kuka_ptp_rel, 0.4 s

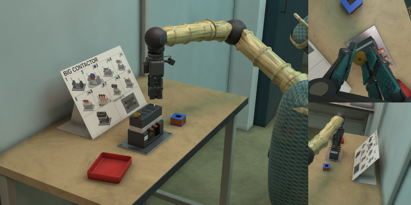R joints 116 27 87 98 -66 -96 -145, 682 15 176, 0 0 -100, -60 80 0, 23. Torso joints 442. Camera -101 1670 937, 39 -83 -40, -90 -44 1

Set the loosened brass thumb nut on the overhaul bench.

PTP_REL {A1 2.88, A2 3.49, A3 -7.22, A4 1.42, A5 1.16, A6 4.79, A7 41.62}
GRIP(10.7)
